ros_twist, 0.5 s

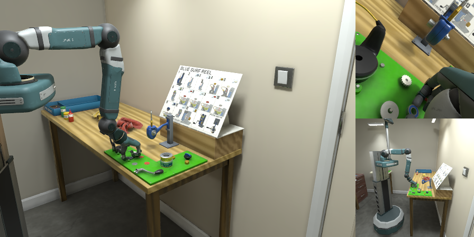R 425 226 806, -2 5 -100, 90 43 1, 7, tips 18 29 106, 19 59 108, 6 44 71. Base. Camera 419 -990 1391, 17 94 -30, 98 -18 0

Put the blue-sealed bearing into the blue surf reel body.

twist: {linear: {x: -0.001, y: 0.000, z: 0.014}, angular: {x: 0.00, y: 0.00, z: 0.00}}
gripper: {position: 0.004}
thumb: {thumb_x: 0.000, thumb_y: 0.000, thumb_z: 0.000}
index: {index_x: 0.000, index_y: 0.000, index_z: 0.000}
middle: {middle_x: 0.000, middle_y: 0.000, middle_z: -0.007}
cmd_vel: {linear: {x: 0.000, y: 0.000}, angular: {z: 0.000}}
